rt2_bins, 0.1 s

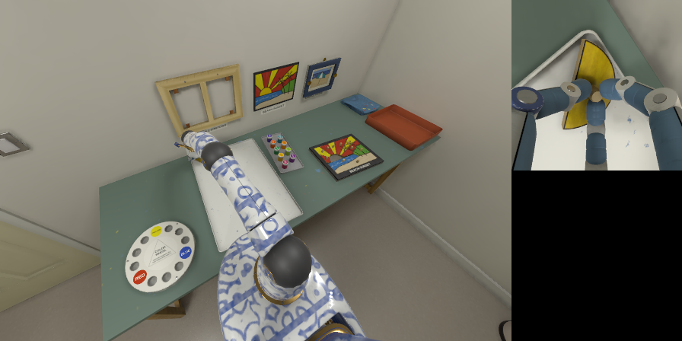R 803 62 49, 46 -5 -88, 32 -92 22, 9, tips 0 -14 145, 11 5 145, -10 5 145. Base. Head -29 51. Camera 7 114 800, 55 -31 -78, -48 -87 0

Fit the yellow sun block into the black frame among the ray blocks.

0 128 128 142 128 128 128 255 128 128 128 128 128 128 128 128 128 128 128 128 128 128
